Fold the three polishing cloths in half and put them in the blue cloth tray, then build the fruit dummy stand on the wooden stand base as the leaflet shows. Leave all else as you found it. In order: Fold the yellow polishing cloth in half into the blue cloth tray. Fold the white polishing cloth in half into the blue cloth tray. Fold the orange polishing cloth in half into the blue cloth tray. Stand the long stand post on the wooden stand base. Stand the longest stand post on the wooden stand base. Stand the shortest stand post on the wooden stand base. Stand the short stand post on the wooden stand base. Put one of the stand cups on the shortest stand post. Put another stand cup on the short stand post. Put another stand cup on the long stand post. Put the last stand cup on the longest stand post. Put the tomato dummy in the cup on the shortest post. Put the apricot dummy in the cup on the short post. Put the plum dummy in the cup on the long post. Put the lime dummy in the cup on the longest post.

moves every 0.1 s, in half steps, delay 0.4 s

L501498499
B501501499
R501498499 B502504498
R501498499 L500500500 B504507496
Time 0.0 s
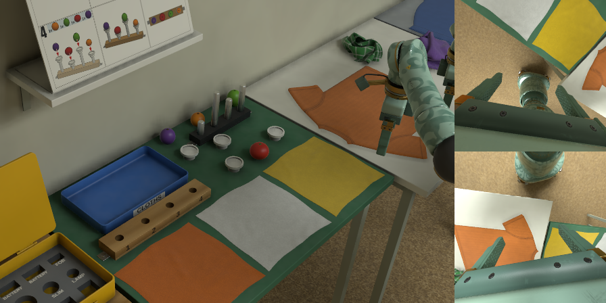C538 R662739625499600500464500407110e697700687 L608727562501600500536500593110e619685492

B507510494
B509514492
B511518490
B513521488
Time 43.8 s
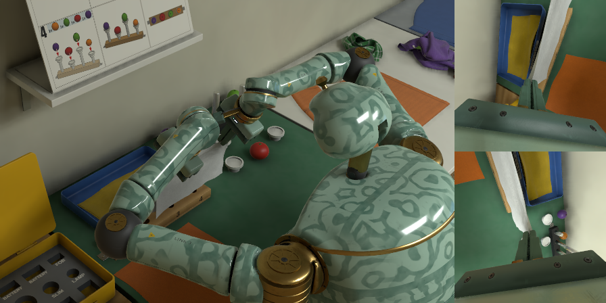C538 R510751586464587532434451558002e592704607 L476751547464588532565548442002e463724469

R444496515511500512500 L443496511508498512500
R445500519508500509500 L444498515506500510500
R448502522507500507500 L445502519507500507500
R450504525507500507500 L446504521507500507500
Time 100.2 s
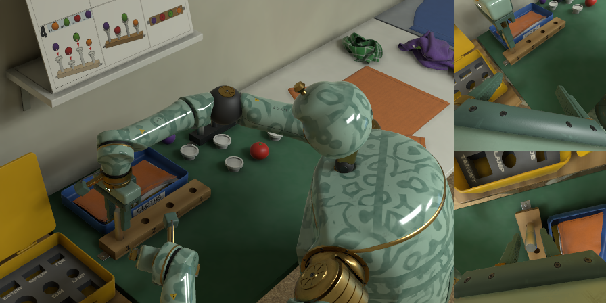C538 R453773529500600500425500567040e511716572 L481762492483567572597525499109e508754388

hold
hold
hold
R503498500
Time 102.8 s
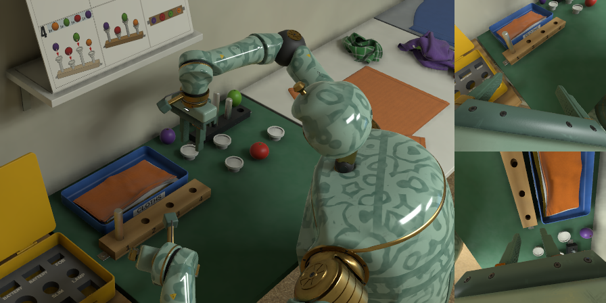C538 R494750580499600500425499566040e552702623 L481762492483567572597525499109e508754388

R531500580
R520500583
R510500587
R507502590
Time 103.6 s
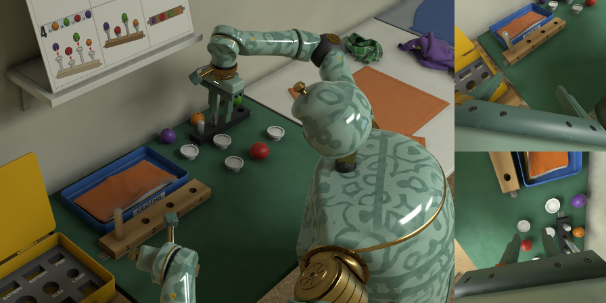C538 R509750612499600500425500566040e578709632 L481762492483567572597525499109e508754388

R498506588
R492510582
R488514574
R486518560
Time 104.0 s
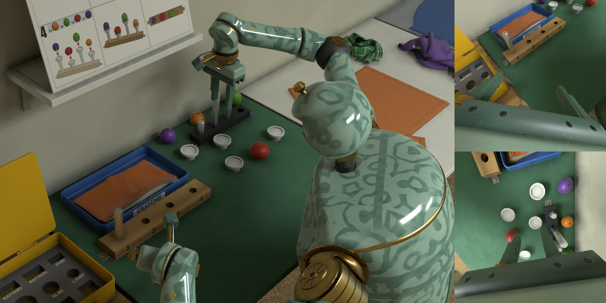C538 R510750631500600500425500566040e582710633 L481762492483567572597525499109e508754388

R488520540
R493518522
R498508510
R500500503500500500500
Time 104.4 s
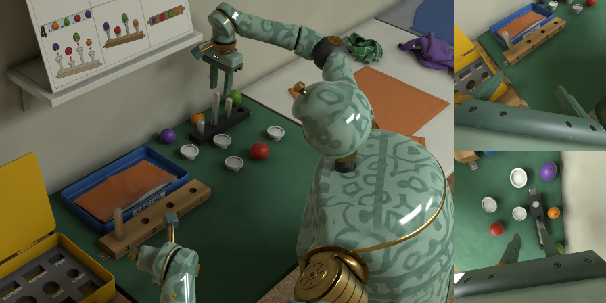C538 R509752648500600500425500566040e579710633 L481762492483567572597525499109e508754388

hold
hold
R503508500
R503518500500500500497
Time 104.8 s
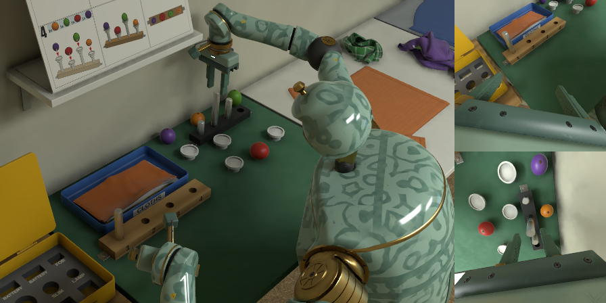C538 R507756654500600500425500566040e576711633 L481762492483567572597525499109e508754388

R503530500
R501538499
R501540499
R500540500
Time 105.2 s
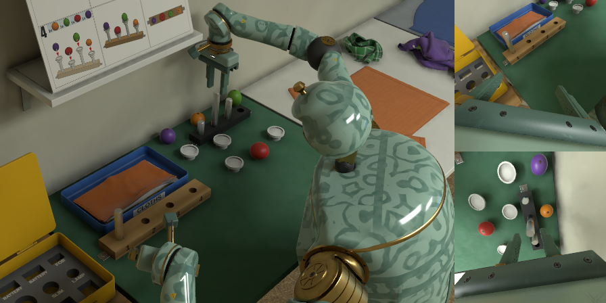C538 R507756654500600500425500566040e576711633 L481762492483567572597525499109e508754388

R500540500
R501540499501500501497
R503540500
R503538500
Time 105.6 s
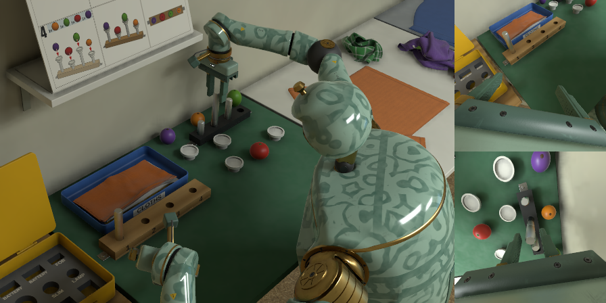C538 R507764654500600500425500566037e577714633 L481762492483567572597525499109e508754388

R501528499
R501518499
hold
hold
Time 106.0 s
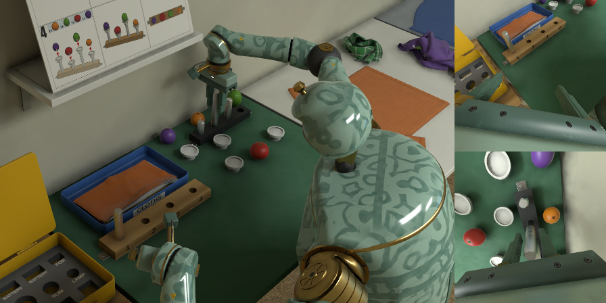C538 R507773654500600501425500566034e577717633 L481762492483567572597525499109e508754388

hold
R500500500500500500489
hold
hold
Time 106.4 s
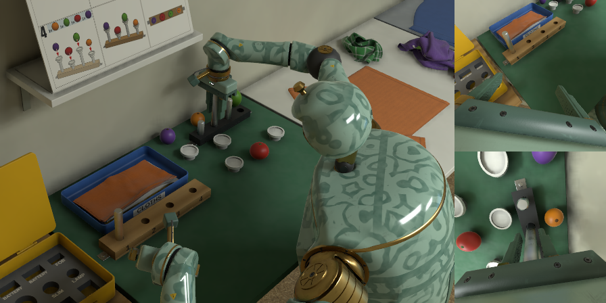C538 R507777654500600501425500566034e577718634 L481762492483567572597525499109e508754388

hold
R501498499500500500477
hold
hold
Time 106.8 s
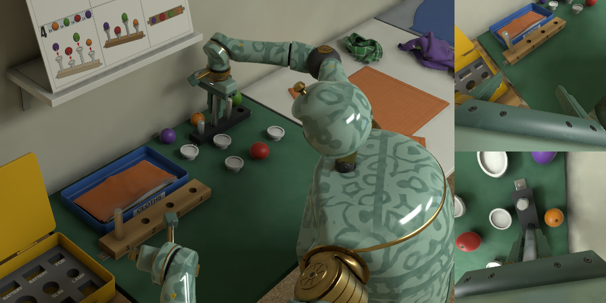C538 R507778654500600500425500566023e577718634 L481762492483567572597525499109e508754388

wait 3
R500492500
R500486500
R500478500
R501472499
R501464499
